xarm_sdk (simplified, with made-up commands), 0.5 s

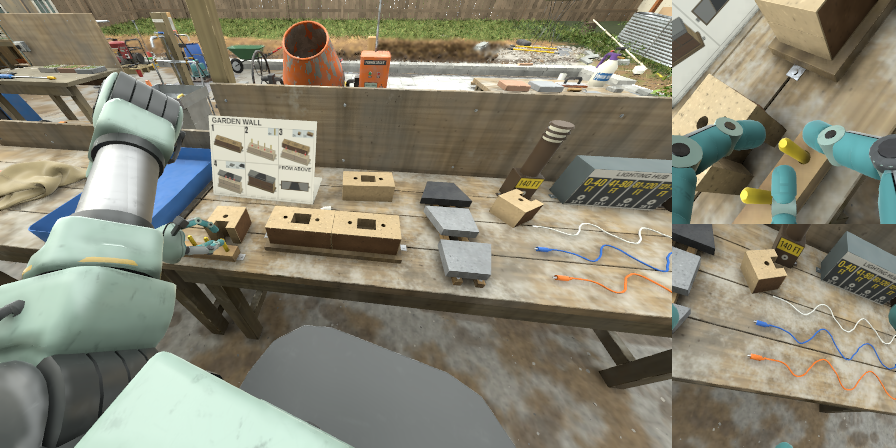R 505 -420 1186, 79 0 -62, 0 -100 0, 142, tips 0 -82 147, 71 41 147, -71 41 147. L 367 492 903, 79 -23 -57, -28 -96 0, 30, tips 0 23 147, 20 -11 147, -20 -11 147. Base. Head 21 44. Camera 101 29 1368, 67 25 -70, 35 -94 0
right.set_servo_cartesian([504.6, -419.8, 1185.9, 179.8, -51.9, 0.1])
right.set_gripper_position(850)
right.move_thumb(0.0, -81.8, 146.7)
right.move_index(70.7, 40.8, 146.7)
right.move_middle(-70.7, 40.8, 146.7)
left.set_servo_cartesian([366.8, 492.3, 902.9, 179.8, -55.2, -16.1])
left.set_gripper_position(180)
left.move_thumb(0.0, 23.1, 146.7)
left.move_index(19.9, -11.4, 146.6)
left.move_middle(-20.0, -11.5, 146.5)
base.move(0.0, 0.0, 0.0)
head.move(20.7, 44.5)

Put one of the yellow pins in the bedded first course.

right.set_servo_cartesian([504.6, -419.8, 1185.9, 179.9, -51.9, 0.1])
left.set_servo_cartesian([379.8, 497.5, 864.3, 180.4, -55.5, -16.6])
left.set_gripper_position(182)
left.move_index(20.2, -11.6, 146.7)
left.move_middle(-20.2, -11.7, 146.7)
